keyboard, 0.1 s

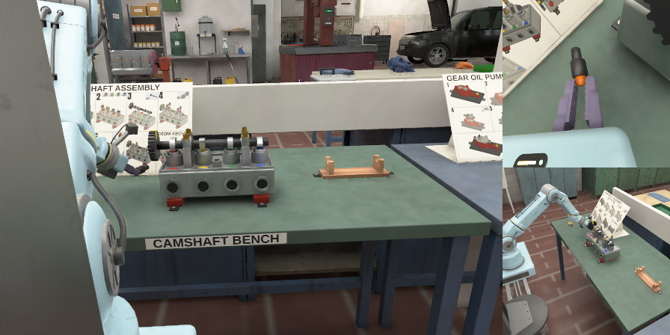R -320 334 916, 39 64 66, 84 5 -54, 12. Base. Camera 395, -1 34 94, 100 2 0

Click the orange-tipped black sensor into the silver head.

> d5 r23 s2 i1 e3 j3 x12
